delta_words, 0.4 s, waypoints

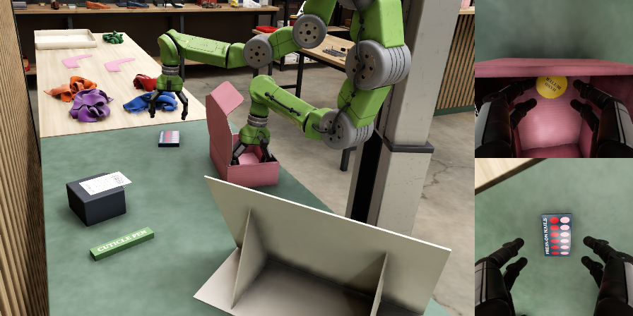R -231 532 1456, -7 100 -1, 99 7 9, 94, tips 18 -55 147, 18 55 146, -18 55 146, -18 -55 147. L 57 601 1171, -12 99 -4, -96 -13 -27, 58, tips 18 37 147, 18 -37 146, -18 -37 146, -18 37 146. Base. Camera 637, 2 43 90, 100 -4 0

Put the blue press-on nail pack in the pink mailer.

R right 1 down 58 near 5 open 1t500500500i500500500m500500500r500500500 L up 31 tipaway 0 close 1t500500500i500501500m500500500r500500500 B500500500
